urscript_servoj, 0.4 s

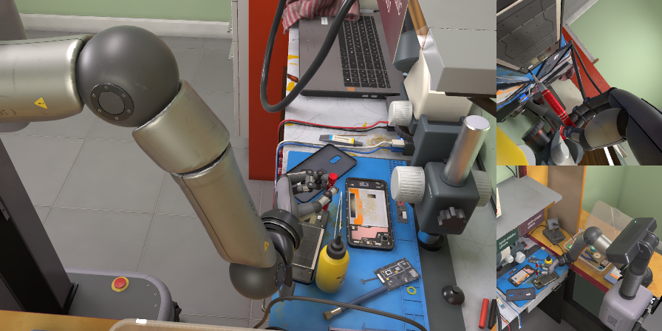R joints 107 3 -4 87 -74 84 -71, 565 -25 119, 84 53 -4, -53 84 -4, 6, tips 14 30 104, 20 49 106, 5 47 105, -9 36 46. Torso joints 743. Camera 487 -531 654, -6 71 -70, 100 9 0
servoj([1.8622, 0.0531, -0.0722, 1.5246, -1.2979, 1.4736, -1.2396])
rq_move(237)
set_thumb([0.014, 0.030, 0.104])
set_index([0.020, 0.049, 0.106])
set_middle([0.005, 0.047, 0.105])
set_ring([-0.009, 0.036, 0.046])
set_torso([0.743])

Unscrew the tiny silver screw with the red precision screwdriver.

servoj([1.9423, 0.0457, 0.1777, 1.8850, -0.5903, 1.3635, -1.6969])
rq_move(255)
set_thumb([0.018, 0.047, 0.098])
set_index([0.019, 0.040, 0.103])
set_middle([0.005, 0.040, 0.102])
